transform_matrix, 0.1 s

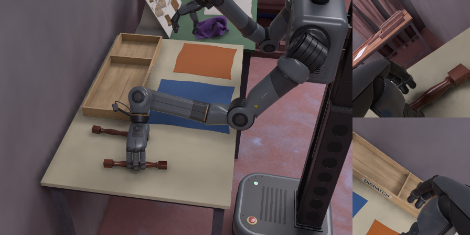R 543 -209 197, 4 5 -100, 100 3 4, 60, tips 17 8 124, 27 85 125, 6 85 124, -16 86 121. L 590 428 32, -1 5 -100, 17 -98 -5, 44, tips 17 -17 124, 26 -77 125, 6 -77 125, -15 -78 121. Base. Camera 227 1426 1120, 16 -75 -65, -98 -21 0
right matrix: -0.032 0.999 0.040 0.543 0.998 0.030 0.053 -0.209 0.052 0.042 -0.998 0.197; gripper: 0.060; thumb: 0.017 0.008 0.124; index: 0.027 0.085 0.125; middle: 0.006 0.085 0.124; ring: -0.016 0.086 0.121
left matrix: 0.986 0.169 -0.010 0.590 0.169 -0.984 0.050 0.428 -0.001 -0.051 -0.999 0.032; gripper: 0.044; thumb: 0.017 -0.017 0.124; index: 0.026 -0.077 0.125; middle: 0.006 -0.077 0.125; ring: -0.015 -0.078 0.121
base: 0.000 0.000 0.000

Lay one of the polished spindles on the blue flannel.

right middle: 0.006 0.085 0.125; ring: -0.016 0.085 0.121
left matrix: 0.986 0.168 -0.008 0.590 0.169 -0.984 0.050 0.428 0.000 -0.051 -0.999 0.025; gripper: 0.043; thumb: 0.017 -0.017 0.123; index: 0.026 -0.077 0.124; ring: -0.016 -0.077 0.121
